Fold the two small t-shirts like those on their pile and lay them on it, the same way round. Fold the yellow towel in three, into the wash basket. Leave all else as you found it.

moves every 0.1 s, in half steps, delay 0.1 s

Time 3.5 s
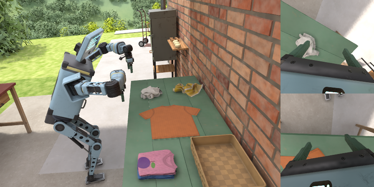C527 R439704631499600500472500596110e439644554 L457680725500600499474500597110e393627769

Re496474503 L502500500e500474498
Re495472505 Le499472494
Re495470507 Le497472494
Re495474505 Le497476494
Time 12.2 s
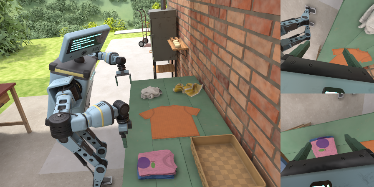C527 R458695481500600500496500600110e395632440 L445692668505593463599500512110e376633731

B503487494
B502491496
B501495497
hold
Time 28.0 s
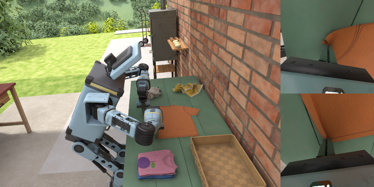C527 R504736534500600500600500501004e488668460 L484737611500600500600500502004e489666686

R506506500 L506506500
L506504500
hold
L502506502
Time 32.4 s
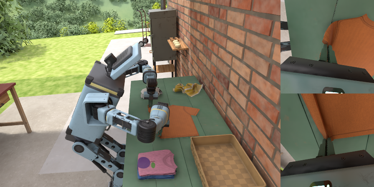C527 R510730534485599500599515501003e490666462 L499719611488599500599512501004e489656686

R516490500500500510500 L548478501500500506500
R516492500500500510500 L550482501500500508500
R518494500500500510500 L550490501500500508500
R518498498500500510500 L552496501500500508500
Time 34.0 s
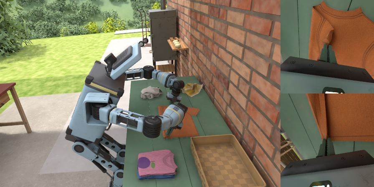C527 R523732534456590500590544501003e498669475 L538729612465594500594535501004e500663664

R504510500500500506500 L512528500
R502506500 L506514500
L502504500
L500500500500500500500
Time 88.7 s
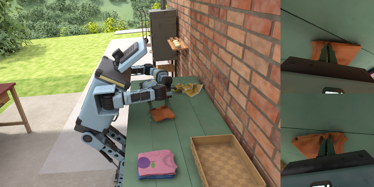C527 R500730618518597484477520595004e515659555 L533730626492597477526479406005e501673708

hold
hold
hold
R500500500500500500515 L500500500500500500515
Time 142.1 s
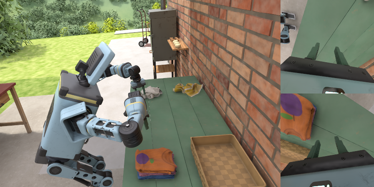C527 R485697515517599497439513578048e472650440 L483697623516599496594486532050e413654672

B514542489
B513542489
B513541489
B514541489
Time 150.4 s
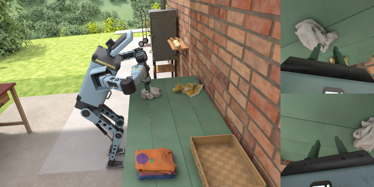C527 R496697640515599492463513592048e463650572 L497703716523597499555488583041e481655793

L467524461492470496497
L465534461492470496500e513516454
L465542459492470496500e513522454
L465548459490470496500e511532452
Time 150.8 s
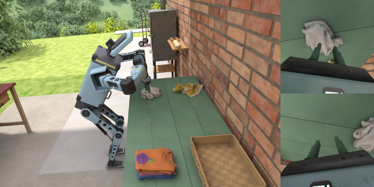C527 R496697640515599492463513592048e463650572 L490709707526597500535491593038e484658784

L463556459490470496500e509542450
L465558457490470496500e507542448
L465558459492470496497e503546446
L471550467492476496500
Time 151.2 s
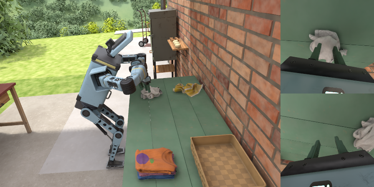C527 R496697640515599492463513592048e463650572 L482720698529596500512496599038e487666773

L479536476494484498500
L488520488496492498500
hold
L500500500500500500500
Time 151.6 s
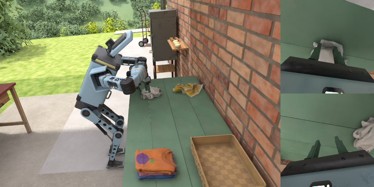C527 R496697640515599492463513592048e463650572 L477728693531595500499500600038e486673766

hold
hold
hold
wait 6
L500506500500500502500
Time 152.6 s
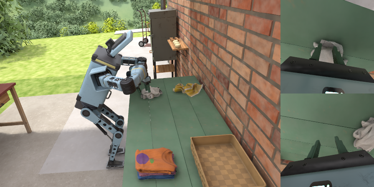C527 R496697640515599492463513592048e462650572 L477728693531595500499500600035e486673766

L502510498500498506500
L504516498500498508500
L506520498500500508500
L506522500502500510500
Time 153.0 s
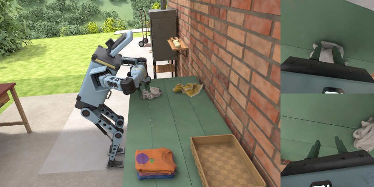C527 R496697640515599492463513592048e462650572 L478731692527596500498500600035e486675766

L506522500502500512500
L506516500500500510500
L506512500500500506500
hold
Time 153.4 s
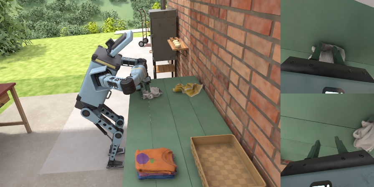C527 R496697640515599492463513592048e462650572 L479735692520598501498499600035e485677767

L500502500500500502500
hold
hold
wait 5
L500504500
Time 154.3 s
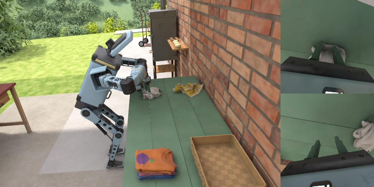C527 R496697640515599492463513592048e462650572 L479735692519598501498500600035e485678768

L500506500
L500508500
L500506500
L500506500
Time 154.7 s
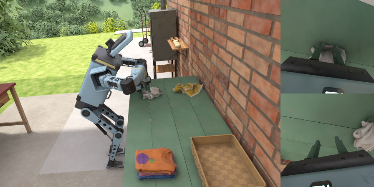C527 R496697640515599492463513592048e462650572 L479736692519598501498500600035e485679768

L500508500
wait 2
L500506500
L500506500500500500494
hold
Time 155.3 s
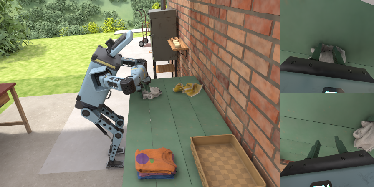C527 R496697640515599492463513592048e462650572 L479737692519598501498500600035e485679768

hold
L500506502
L500506502500500502496
hold
L500506502500500500495
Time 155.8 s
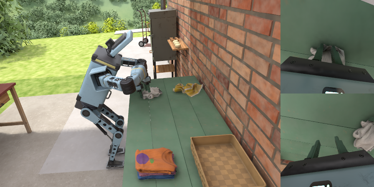C527 R496697640515599492463513592048e462650572 L479737692519598500498500600025e485679768

hold
L500506502500500500496
hold
L500506502500500502494
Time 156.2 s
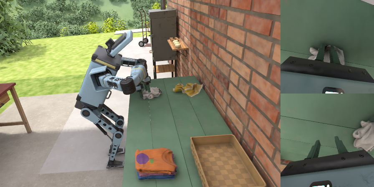C527 R496697640515599492463513592048e462650572 L479737692519598500498500600017e485679768

L500506504
L500506502502500500497
L500506502
L500506502500500502497
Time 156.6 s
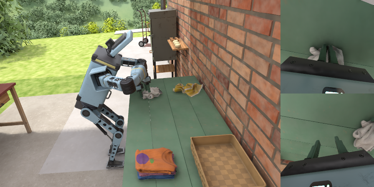C527 R496697640515599492463513592048e462650572 L479737693519598500498500600008e485679768

hold
L500506504
hold
hold
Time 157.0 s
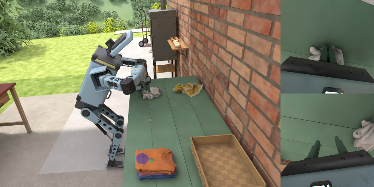C527 R496697640515599492463513592048e462650572 L479737693519598500498500600003e485679769

hold
hold
hold
L500508504
hold
L500506502502500500500
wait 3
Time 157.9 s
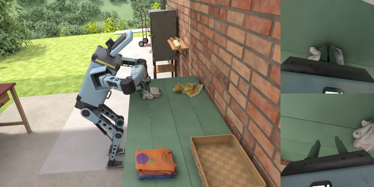C527 R496697640515599492463513592048e462650572 L479737693519598500498500600003e485679769

hold
hold
hold
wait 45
L500484504500500500500
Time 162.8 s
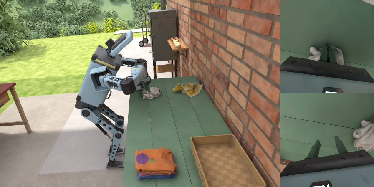C527 R496697640515599492463513592048e462650572 L479737693519598500498500600003e485679769

L500464506500500498500
L502442508500500496500
L506428508500500496500
L510420508500500496500
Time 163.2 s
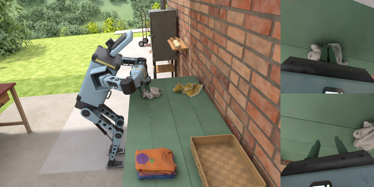C527 R496697640515599492463513592048e462650572 L480728694521598500498500600003e486676769

L512422510500502496500e506450508
L514426512498504494500e504450516
L518426510494506490500e502454522
L524428513490506488500e497460530
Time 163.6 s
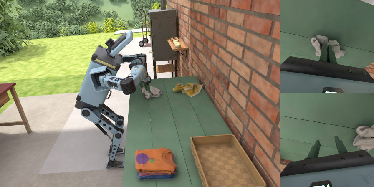C527 R496697640515599492463513592048e462650572 L482711697525597499500501600003e487665772

L530430513488508488500
L536432513488510488500
L540434515488510486500
L544432515488510486500
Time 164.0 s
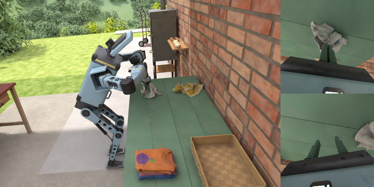C527 R496697640515599492463513592048e462650572 L489696699534593489507509599003e486658779

L546432513488510486500
L546432511488510486500
L544434509488510486500
L542432505488510488500e487476530
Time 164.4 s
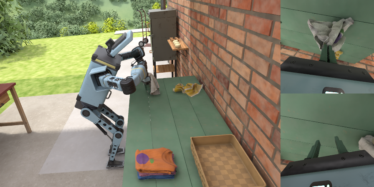C527 R496697640515599492463513592048e462650572 L499681702542588478516517597003e483653788

L538432503488510486500
L536430503488508484500
L534430501488508486500
L534428499488508486500
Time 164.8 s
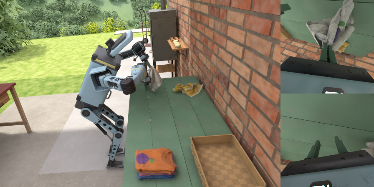C527 R496697640515599492463513592048e462650572 L507666703549581467525523594003e481648793

L534428499488508484500
L534428499488508484500
L532428497488508484500e494484508
L532428497488508484500e494480504
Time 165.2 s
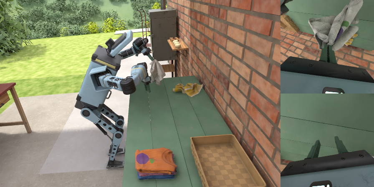C527 R496697640515599492463513592048e462650572 L515651703555572458533528590003e479645795

L530428497488508484500e496484500
L530428495488508486500e498486498
L528428493488506486500
L522440492490506486500
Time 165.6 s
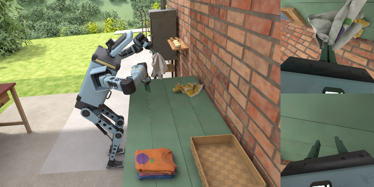C527 R496697640515599492463513592048e463650572 L522635702560561449542531585003e478642795

L516462494494504490500
L510478496
L504492498
hold
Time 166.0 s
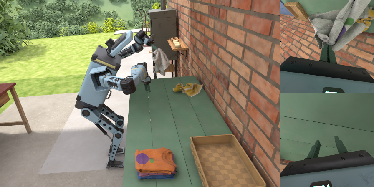C527 R496697640515599492463513592048e462650572 L525627701562556445545531583003e479640794

hold
hold
hold
hold
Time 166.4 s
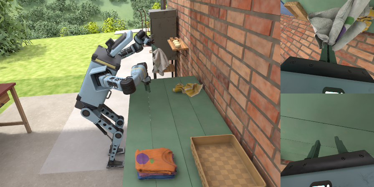C527 R496697640515599492463513592048e462650572 L525627701563555445545531583003e479640794

hold
hold
R500496500 L498496500
R500486500e502508502 L498486500e504502492
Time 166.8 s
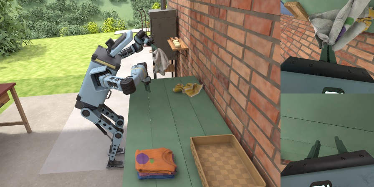C527 R496697640515599492463513592048e462650572 L525627701563556445545531583003e479640794

R500472500e502506502 L498470500500502498500e506496486
R500460500500500498500e500490504 L498456500e504482486
R500448500e500478506 L498446500498500498500e500470484
R500450500e500480506 L498450500e500472484
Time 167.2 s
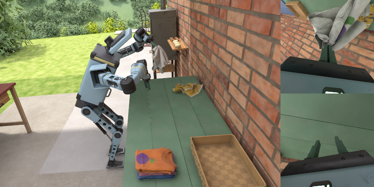C527 R496690640516598492463513592048e463650572 L524620701563555445546531583003e479637792

R500450500e498472506 L496450500e498466486
R500458500500500498500e494468504 L498456498e494466490
R500456500e492466504 L498456500e492464492
R500454500e492460506 L498452500500500498500e490460494
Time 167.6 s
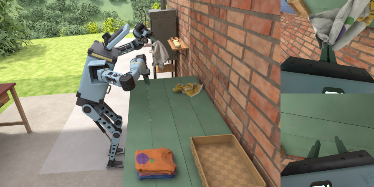C527 R496679640517598492464514592048e462644573 L524609701563554445546531583003e479630789

R500456500e490462504 L498454500e488462494
R498460500e488462504 L498460500e486464494
R500456500e486458506 L498454500e484460492
R500458500e484458506 L498458500e482462492
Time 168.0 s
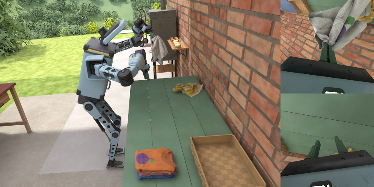C527 R496669640517598492464514592048e460635574 L523598701564554445546531583003e476622787

R500458500e482458508 L500460500e480462492
R498462500e480460508 L502462500e476466489
R500470500e478464510 L504472500e474472487
R500484500500500502500e476470511 L506486500500500502500e470480489
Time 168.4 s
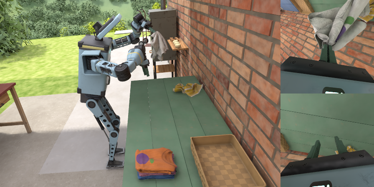C527 R496660640517598492464514592048e456626576 L523589701564554445546531583003e472613785

R500500500500500504500e484488510 L510504500500500504500e482498488
R500508500e496504506 L510512500e496510490
R500510500 Le506514494
hold
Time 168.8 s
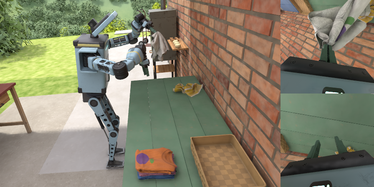C527 R496661640514599492463513592048e453623578 L525592701562556445545532583003e468613783

L494486500500500498500
hold
hold
hold
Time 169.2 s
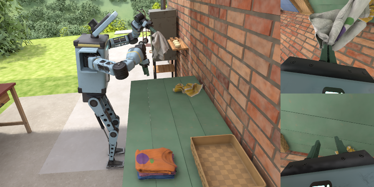C527 R496660640515599492463513592048e453623578 L525590701563555445545532583003e468613782

hold
hold
E500499
E500484
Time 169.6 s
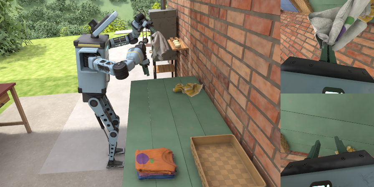C527 R496660640515599492463513592048e453623578 L525590701563555445545532583003e468613782

E500457
E500430
E500417
E500427
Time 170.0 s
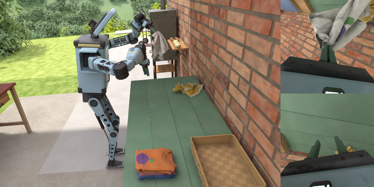C527 R496660640515599492463513592048e453623578 L525590701563555445545532583003e468613782

E500453
hold
hold
hold
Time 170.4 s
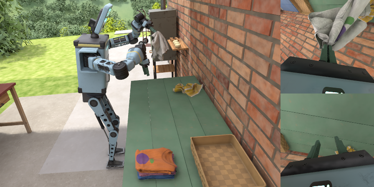C527 R496660640515599492463513592048e453623578 L525590701563555445546532583003e468613782

hold
hold
hold
hold
hold
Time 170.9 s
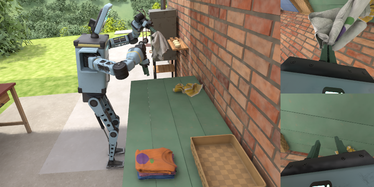C527 R496660640515599492463513592048e453623578 L525590701563555445546532583003e468613782

hold
hold
hold
hold
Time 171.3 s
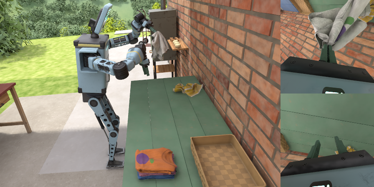C527 R496660640515599492463513592048e453623578 L525590701563555445546532583003e468613782

hold
R504498502504504504500
R508494502508510510503e504490504
R512490504512518514500e506488506
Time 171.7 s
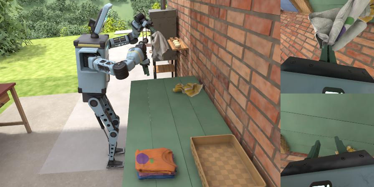C527 R497659640513599494465510593048e453623578 L525590701563555445546532583003e468613782

R516488504516522518500
R518488506518524520500
R518488504518524520500
R518486504518524520500
